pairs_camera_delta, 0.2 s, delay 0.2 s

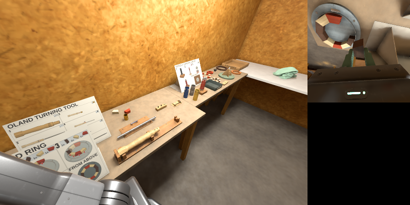R -717 340 400, 23 91 34, 60 -41 69, 27. Base. Camera 689, 0 -80 -60

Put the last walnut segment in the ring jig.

position x=-11 y=+85 z=+2 rotation rx=-0.3 ry=-2.4 rz=-2.3 grip=-10 | base forward=+0 left=+0 turn_left=+0.0
